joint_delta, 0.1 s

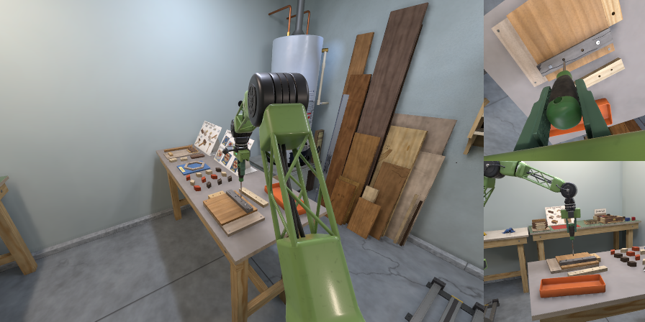R joints -1 35 81 0 64 -99, 928 12 223, 0 0 -100, 98 17 0, 32. Torso joints 552. Base. Camera 31 178 670, 91 -17 -38, -19 -98 0

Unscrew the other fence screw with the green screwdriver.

R497510481499507680491 B500500500
